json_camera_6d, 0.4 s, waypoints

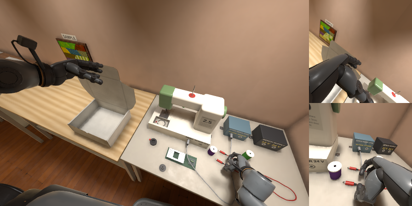R 387 318 646, -26 47 85, 77 -44 47, 13, tips 17 26 108, 26 66 109, 6 44 75, -13 40 67. L -200 -103 436, 85 16 50, 33 58 -75, 96, tips 17 13 122, 29 -106 123, 6 -107 125, -18 -107 121. Base. Camera 722, 0 -69 -73
{"right": {"position": [0.387, 0.318, 0.646], "rotation": [-0.589, -0.770, 0.247, 0.766, -0.435, 0.472], "gripper": 0.013, "thumb": [0.017, 0.026, 0.108], "index": [0.026, 0.066, 0.109], "middle": [0.006, 0.044, 0.075], "ring": [-0.013, 0.040, 0.067]}, "left": {"position": [-0.200, -0.103, 0.436], "rotation": [0.408, -0.802, -0.436, 0.333, 0.575, -0.747], "gripper": 0.096, "thumb": [0.017, 0.013, 0.122], "index": [0.029, -0.106, 0.123], "middle": [0.006, -0.107, 0.125], "ring": [-0.018, -0.107, 0.121]}, "base": [0.000, 0.000, 0.000]}

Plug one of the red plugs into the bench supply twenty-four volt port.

{"right": {"position": [0.371, 0.328, 0.669], "rotation": [-0.595, -0.766, 0.243, 0.761, -0.440, 0.477], "gripper": 0.012, "thumb": [0.017, 0.026, 0.108], "index": [0.026, 0.066, 0.109], "middle": [0.006, 0.044, 0.074], "ring": [-0.013, 0.040, 0.067]}, "left": {"position": [-0.200, -0.103, 0.436], "rotation": [0.408, -0.804, -0.434, 0.333, 0.573, -0.749], "gripper": 0.096, "thumb": [0.017, 0.013, 0.122], "index": [0.029, -0.106, 0.124], "middle": [0.006, -0.107, 0.125], "ring": [-0.018, -0.107, 0.121]}, "base": [0.000, 0.000, 0.000]}
